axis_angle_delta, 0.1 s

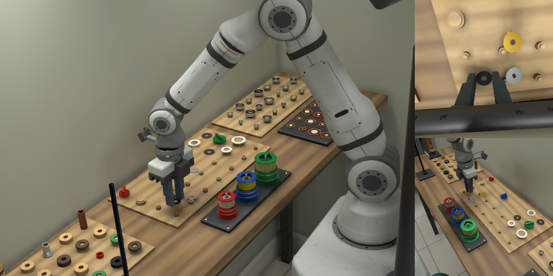R 494 151 40, 1 0 -100, -11 -99 0, 25. Camera -362 1234 994, 49 -71 -50, -84 -53 -7

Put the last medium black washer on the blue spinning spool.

position: -1.8 -1.7 4.1; gripper: 2.3
